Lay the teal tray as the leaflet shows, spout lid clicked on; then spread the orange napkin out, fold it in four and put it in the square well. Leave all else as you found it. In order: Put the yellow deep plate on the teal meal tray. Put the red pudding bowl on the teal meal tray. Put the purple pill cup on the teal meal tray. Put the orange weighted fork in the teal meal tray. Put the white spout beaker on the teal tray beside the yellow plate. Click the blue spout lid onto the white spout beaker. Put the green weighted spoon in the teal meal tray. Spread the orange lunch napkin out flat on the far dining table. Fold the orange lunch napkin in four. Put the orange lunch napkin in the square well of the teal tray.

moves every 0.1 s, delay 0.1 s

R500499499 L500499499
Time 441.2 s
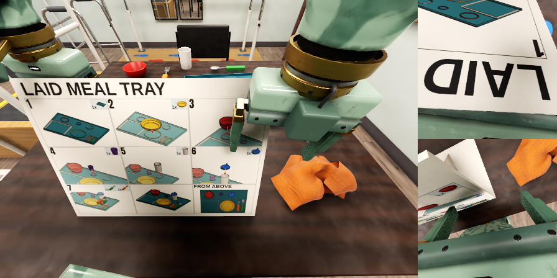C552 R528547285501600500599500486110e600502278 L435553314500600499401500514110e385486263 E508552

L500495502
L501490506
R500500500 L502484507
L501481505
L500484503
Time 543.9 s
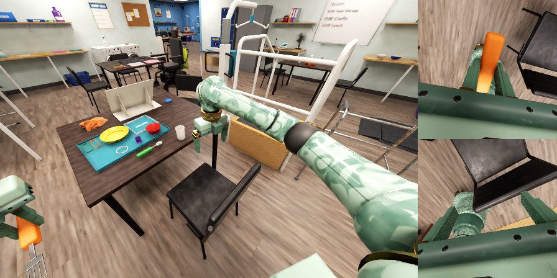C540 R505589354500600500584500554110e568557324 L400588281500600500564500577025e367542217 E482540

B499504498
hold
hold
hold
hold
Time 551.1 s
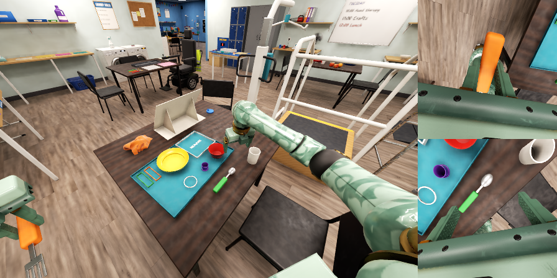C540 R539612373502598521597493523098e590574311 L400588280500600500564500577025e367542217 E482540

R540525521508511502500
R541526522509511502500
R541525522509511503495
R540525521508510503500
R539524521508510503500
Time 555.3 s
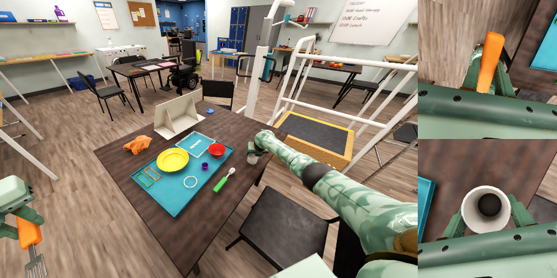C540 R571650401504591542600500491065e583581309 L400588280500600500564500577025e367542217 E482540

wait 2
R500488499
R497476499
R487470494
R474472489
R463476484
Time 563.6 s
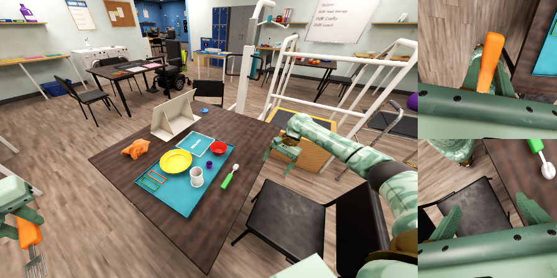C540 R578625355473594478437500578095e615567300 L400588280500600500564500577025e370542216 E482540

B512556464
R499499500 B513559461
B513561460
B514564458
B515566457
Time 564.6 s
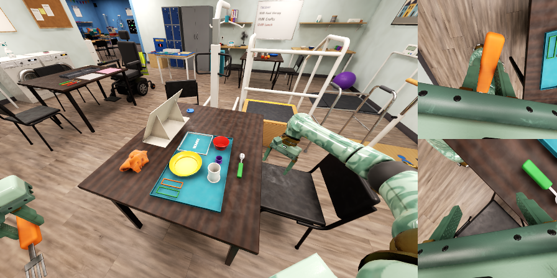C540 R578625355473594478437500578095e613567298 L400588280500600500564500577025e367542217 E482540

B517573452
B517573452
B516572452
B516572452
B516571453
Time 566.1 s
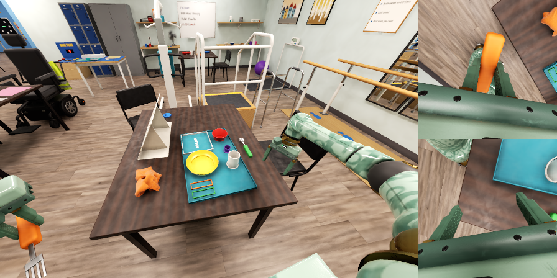C540 R578625355474594478437500578095e614567298 L400588281500600500564500577025e368542217 E482540

B508536476
B506531480
B505526482
B504522486
B503517489
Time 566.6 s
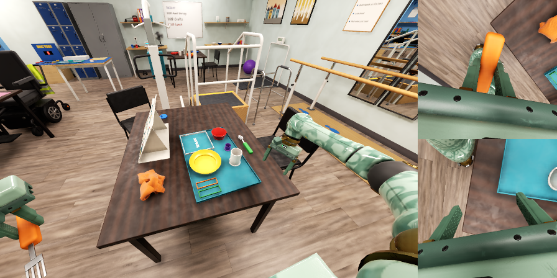C540 R578625355474594478437500578095e614567298 L400588281500600500564500577025e367542217 E482540

B502512493
B501506496
B501503498
B501504497
B502509494
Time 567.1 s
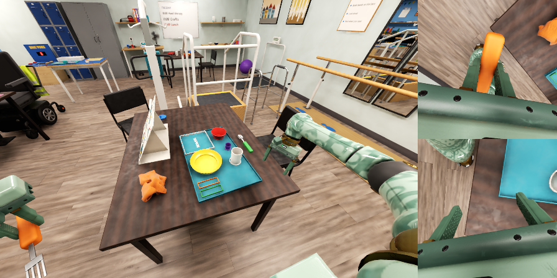C540 R578625355473594478437500578095e613567298 L400588280500600500564500577025e367542217 E482540

B503515491
B504521487
B505525484
B506530481
B507535478
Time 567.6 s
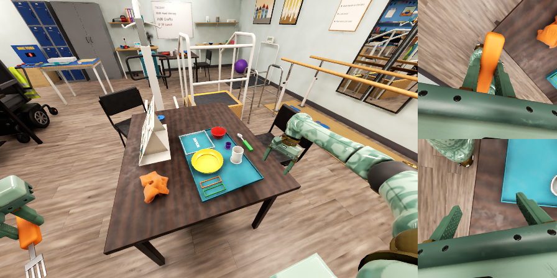C540 R578625355473594478437500578095e613567298 L400588280500600500564500577025e367542217 E482540

B508540474
B509544471
B510548470
B511552468
B512557464
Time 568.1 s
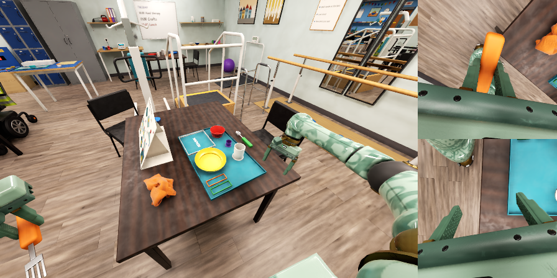C540 R578625355473594478437500578095e613567298 L400588280500600500564500577025e366542217 E482540

B513560462
B514562460
B515565458
B515567457
B515569456
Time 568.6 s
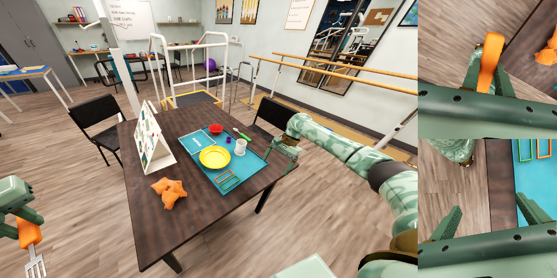C540 R578625355473594478437500578095e613567298 L400588280500600500564500577025e367542217 E482540

B516571455
B516572454
B517574453
B517574452
B517574453
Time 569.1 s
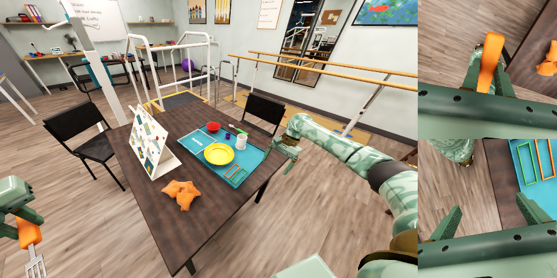C540 R578625355473594478437500578095e614567298 L400588280500600500564500577025e367542217 E482540

B516573454
B516573454
B516571454
B516572454
B516570456
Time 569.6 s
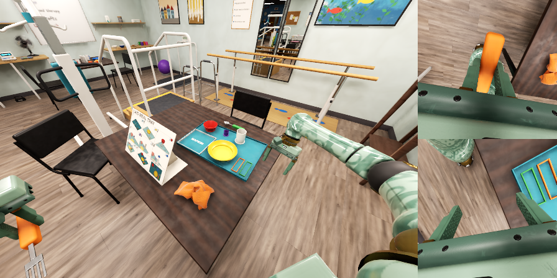C540 R578625355473594478437500578095e614567298 L400588280500600500564500577025e367542217 E482540

B515567457
B514565458
B513562460
B513559463
B513556464
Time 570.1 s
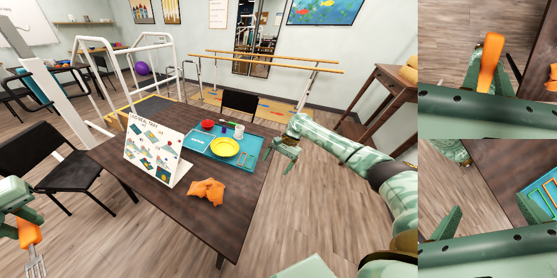C540 R578625355473594478437500578095e616567300 L400588281500600500564500577025e370542215 E482540

B512553466
B510548469
B509545472
B508540475
B507535478
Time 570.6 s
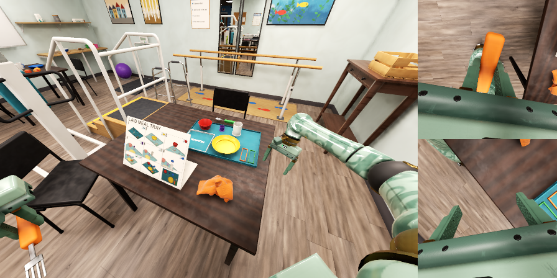C540 R578625355473594478437500578095e614567298 L400588281500600500564500577025e367542217 E482540

B506530481
B505526484
B504520487
B503515490
B502510494
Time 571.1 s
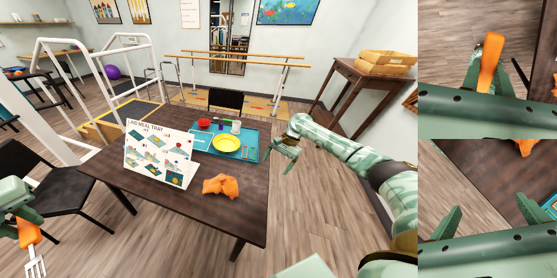C540 R578625355474594478437500578095e614567298 L400588281500600500564500577025e367542217 E482540

B501505497
hold
hold
hold
hold
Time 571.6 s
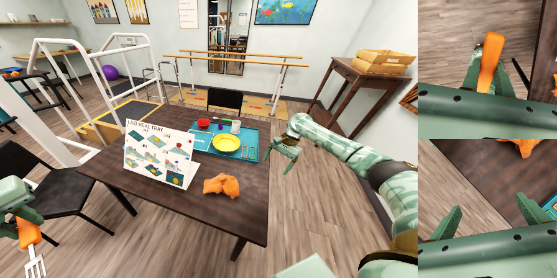C540 R578625355473594478437500578095e613567298 L400588280500600500564500577025e367542217 E482540

hold
hold
B502500502
B504500504
B506500506
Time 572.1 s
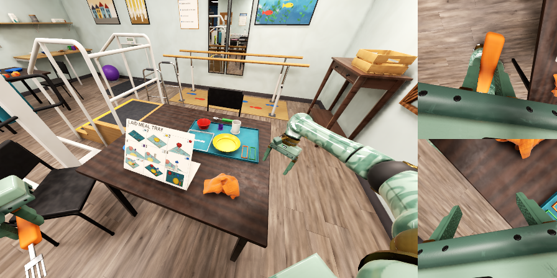C540 R578625355473594478437500578095e613567298 L400588281500600500564500577025e367542217 E482540

B508500508
B510500510
B511500511
B513501513
B515501515
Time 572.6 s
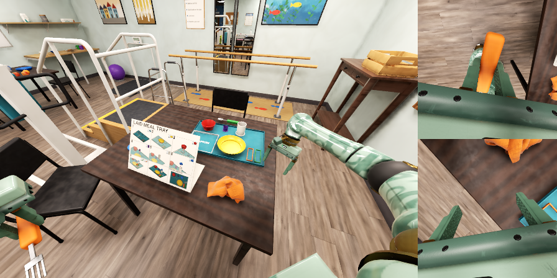C540 R578625355473594478437500578095e613567298 L400588280500600500564500577025e367542217 E482540

B517501517
B518500518
B519500519
B521500521
B522501523
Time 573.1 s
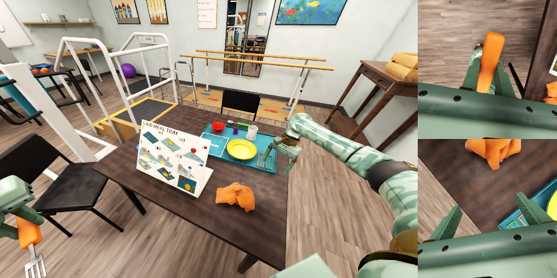C540 R578625355473594478437500578095e614567296 L400588280500600500564500577025e367542217 E482540

B523501524
B525501525
B527501527
B527501528
B529501529
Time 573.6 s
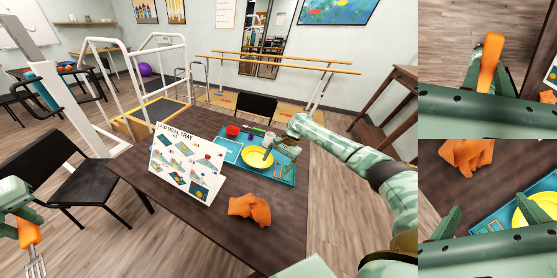C540 R578625355473594478437500578095e613567298 L400588280500600500564500577025e367542217 E482540

B529501529
B531501531
B531501531
B532501532
B532502533
